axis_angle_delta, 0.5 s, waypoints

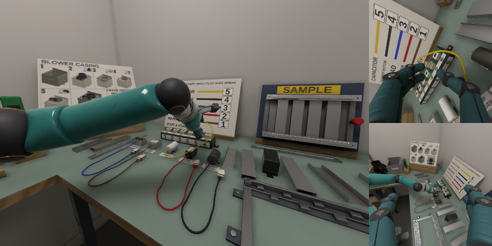R 422 -105 486, 28 86 -43, 96 -28 7, 126, tips 0 -75 146, 12 74 147, -12 74 147. L 618 187 119, 88 5 -48, -43 -34 -83, 22, tips 0 20 145, 12 -19 147, -12 -19 146. Base. Head 26 14. Camera 192 41 241, 87 43 -25, 44 -90 0

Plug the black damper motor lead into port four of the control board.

right position: 0.0 0.0 -0.1; rotation: 0.07 0.98 -0.20 0.1
left position: -5.3 -5.0 0.2; rotation: 0.68 0.45 -0.58 49.8; gripper: 2.2; thumb: 0.0 0.1 0.0; index: 0.0 0.0 0.0; middle: 0.0 0.1 0.0
base: 0.0 0.0 0.0
head: 0.0 -0.1
